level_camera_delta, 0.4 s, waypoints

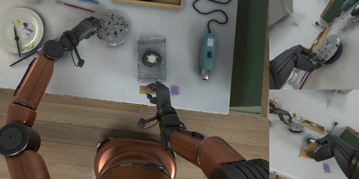R 57 819 68, -44 86 26, 29 -14 95, 9, tips 12 28 104, 18 50 106, 3 49 104, -11 44 103. L -148 879 315, 29 90 32, -60 44 -67, 14, tips 13 -26 104, 18 -53 105, 3 -53 105, -11 -53 102. Camera 922, 0 100 9, 100 0 0

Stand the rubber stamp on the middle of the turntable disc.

R495499508500500500491t502509497i499491497m500499499r500500500 L500502500500500500499t500500500i500500499m500501500r500500500
